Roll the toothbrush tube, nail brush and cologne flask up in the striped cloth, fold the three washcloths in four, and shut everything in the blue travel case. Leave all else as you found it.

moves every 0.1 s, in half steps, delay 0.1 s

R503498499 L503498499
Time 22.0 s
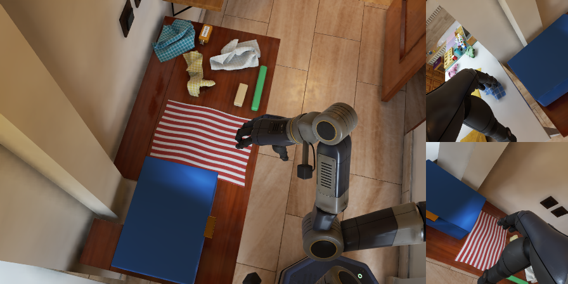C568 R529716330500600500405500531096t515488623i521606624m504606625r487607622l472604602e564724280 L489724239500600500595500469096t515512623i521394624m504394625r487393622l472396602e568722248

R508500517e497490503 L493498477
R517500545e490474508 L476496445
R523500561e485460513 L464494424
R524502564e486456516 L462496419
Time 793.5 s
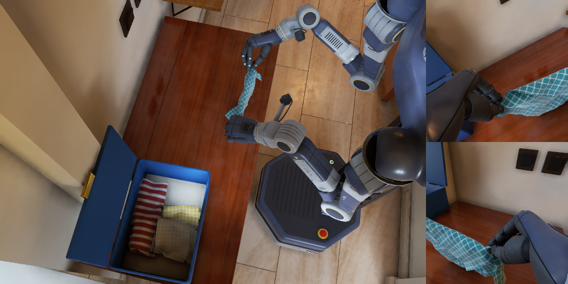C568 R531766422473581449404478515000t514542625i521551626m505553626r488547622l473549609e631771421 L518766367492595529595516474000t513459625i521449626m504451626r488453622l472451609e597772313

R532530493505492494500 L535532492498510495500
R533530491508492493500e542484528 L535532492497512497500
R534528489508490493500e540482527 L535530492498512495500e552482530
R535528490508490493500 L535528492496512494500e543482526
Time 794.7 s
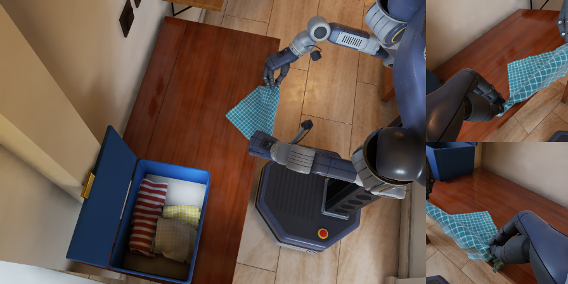C568 R553785417496591459400493493000t514542624i521552626m505553626r488547622l473549609e656758434 L541786362511597524586503449000t513459625i521449626m504451626r488453622l472451609e629762324

R518516495504496502500 L518516495500504500500
R512510497502496501500 L511510496
hold
hold
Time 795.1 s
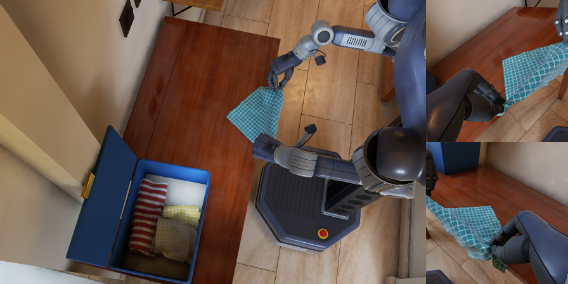C568 R557789416497592461401493490000t514542624i521552626m505553626r488547622l473549609e660755435 L545789361511597523585503447000t513459625i521449626m504451626r488453622l472451609e633759323

hold
hold
hold
R497500497 L499498497
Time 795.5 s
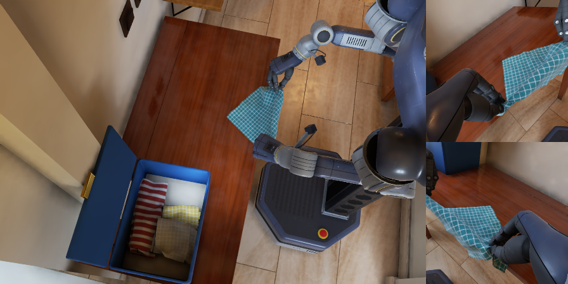C568 R557789416498592461401493490000t514542624i521552626m505553626r488547622l473549609e660755435 L544789361511597523585503447000t513459625i521449626m504451626r488453622l472451609e633759323

R497500497502500501500
hold
hold
hold
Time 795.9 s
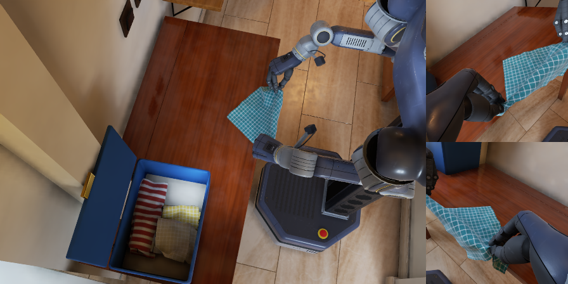C568 R557789416497592462401493490000t514542624i521552626m505553626r488547622l473549609e660755435 L544789361511597523585503447000t513459625i521449626m504451626r488453622l472451609e633760323

hold
hold
hold
hold
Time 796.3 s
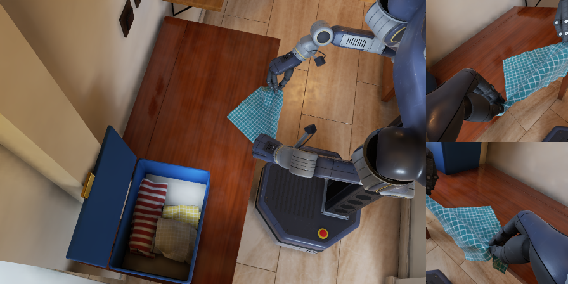C568 R557789416497592462401493490000t514542624i521552626m505553626r488547622l473549609e660755435 L544789361511597523585503447000t513459625i521449626m504451626r488453622l472451609e633760323

hold
R491506500502500501500 L493506501501500503500
R482512501505502502500 L483512503
R479516502505502502500 L479516503501500503500
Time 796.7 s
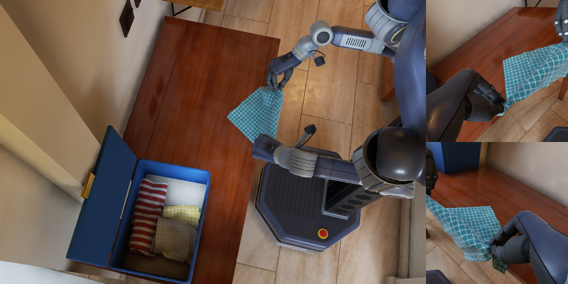C568 R556789416497593462401493490000t514542624i521552626m505553626r488547622l473549609e659756435 L544790361511597523585504447000t513459625i521449626m504451626r488453622l472451609e633760323

R479516503505500504500 L477516503500500504500
R479516503506500505500 L479516503
R479514503507502503500 L480516504500500504500
R479514503507502503500 L479516503500498504500
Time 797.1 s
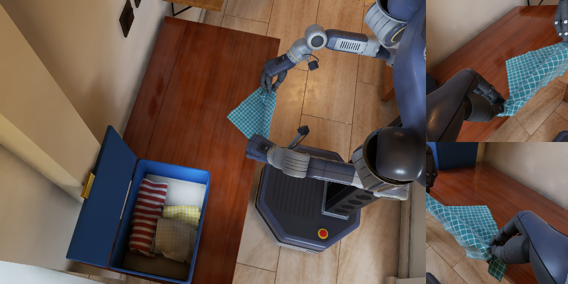C568 R551793417494594466401491491000t514542624i521552626m505553626r488547622l473549609e656758434 L539793362509597524584505447000t513459625i521449626m504451626r488453622l472451609e629762322

R477514503508502506500 L476514504499498506500
R477514503508500506500 L474514504499498508500
R479514503508500506500 L478514505
R486508502 L488508503498500504500
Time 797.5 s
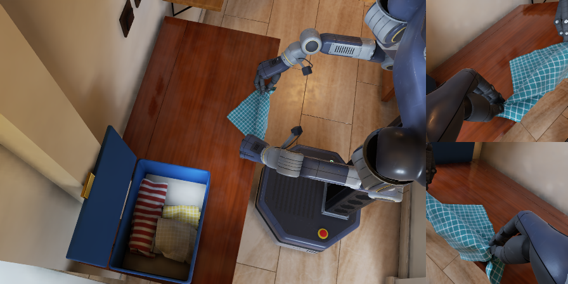C568 R545797418491596472401488491000t514542624i521552626m505553626r488547622l473549609e652761433 L533797363504597523585509448000t513459625i521449626m504451626r488453622l472451609e626764322

hold
hold
hold
hold
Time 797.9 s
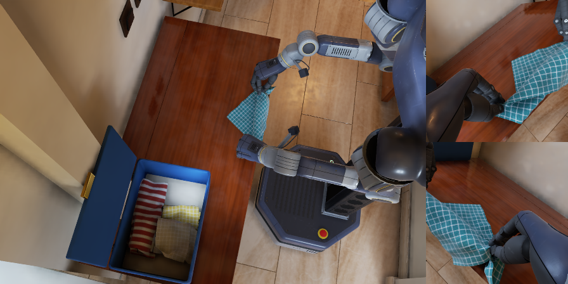C568 R543798419489596474401486491000t514542624i521552626m505553626r488547622l473549609e651762433 L531798364503597522585510448000t513459625i521449626m504451626r488453622l472451609e625764321

hold
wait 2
R496504500504500500500 L497504501
R487510501508500501500 L490508502497500501500
R482514501510500502500 L487508505497500503500
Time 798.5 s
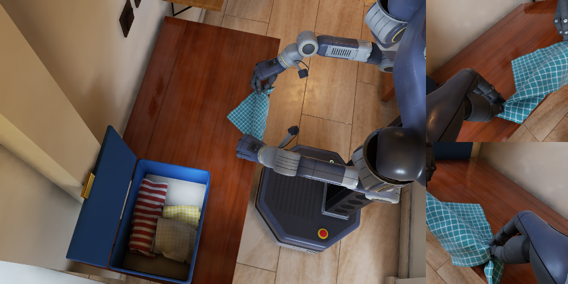C568 R542798419489596476401486491000t514542625i521552626m505553626r488547622l473549609e651762432 L531799364502598522585510448000t513459625i521449626m504451626r488453622l472451609e625765321

R484514501508500501500 L487506505497500503500
R491508500506500501500 L494504504
L500502500499500502500
hold
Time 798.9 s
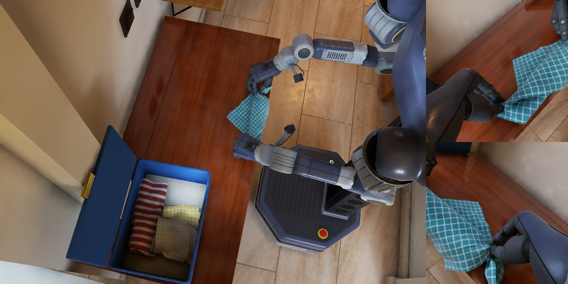C568 R539801419488598481401486490000t514542625i521552626m505553626r488547622l473549609e648764431 L528800365501598520584510447000t513459625i521449626m504451626r488453622l472451609e622766320

L501498498
L501498498
hold
R502500501
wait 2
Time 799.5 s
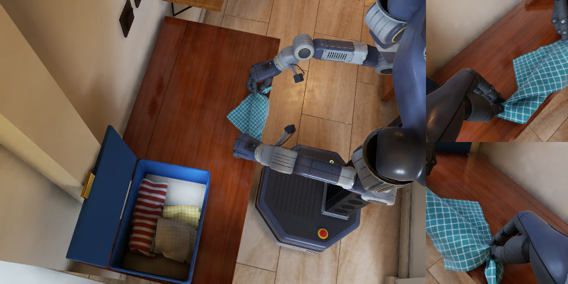C568 R539801419488598481401486490000t514542625i521552626m505553626r488547622l473549609e648764432 L528800365501598520584510447000t513459625i521449626m504451626r488453622l472451609e622766320

R503500499
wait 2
Rt504527487i498483493m500490496r500502500l499502500
R502498501t502509495i499498498m499502498r500507500l498509501
R500496500t501487500i500514500m499513499r499519502l499521501
R500494500t501479500i499519499m500518499r500520500l500523500
R500494500t502477501i500521498m500517500r501514499l501515499
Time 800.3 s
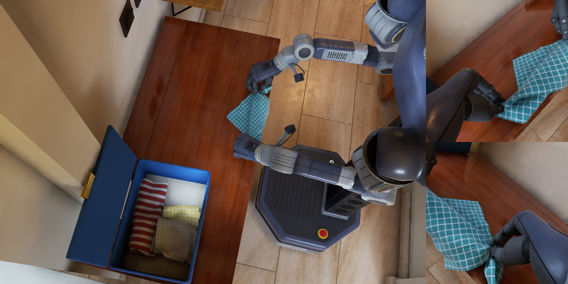C568 R540801420488598481401486490000t513541624i521554627m504557625r487555622l471558610e648764431 L528800365501598520584510447000t513459625i521449626m504451626r488453622l472451609e622766320

R501494498t500487500i500512499m500509500r501507498l501507499
R501494498t500497500r500505500l501503499
R503492499
R506478501502498505500i500499500
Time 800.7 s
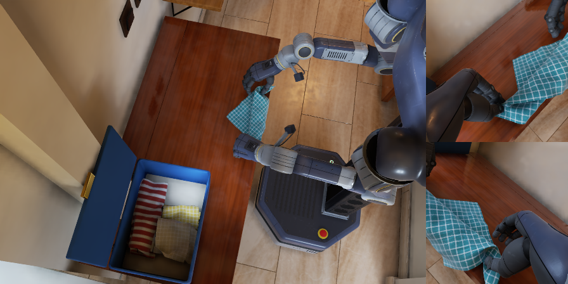C568 R539800420488598481401486490038t515520624i521573625m504573625r488570621l472574609e648764431 L528800365501598520584510447000t513459625i521449626m504451626r488453622l472451609e622766320

R511464500503496508500r500501500
R513458499505494509500
R516460499507494510500
R527478493505494513500e546466525
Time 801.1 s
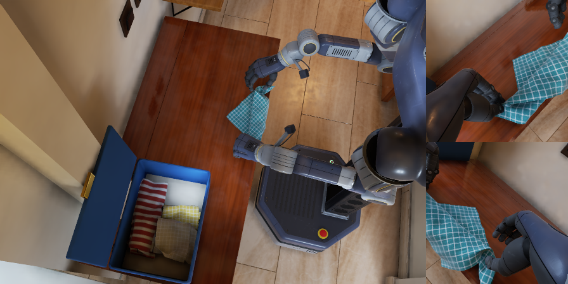C568 R541793420484597483403481487036t515521625i521572625m504573625r488573622l472575609e650762432 L528800365501598520584510447000t513459625i521449626m504451626r488453622l472451609e622766320

R540496485501492516500
R545504483501490516500
R546506481503490517500
R546506481503490517500
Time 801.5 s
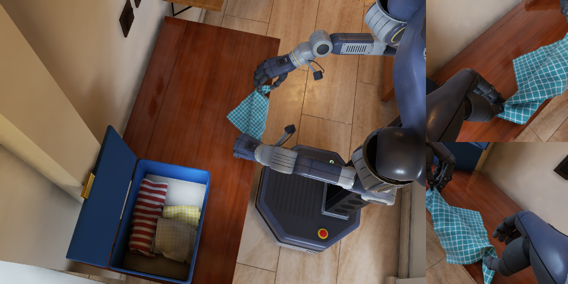C568 R548790418474595484406471480036t515521625i521572625m504573625r488573622l472575609e662752438 L528800365501598520584510447000t513459625i521449626m504451626r488453622l472451609e622766320

R542504484502492514500
R526504490
R508502497499498502500
hold
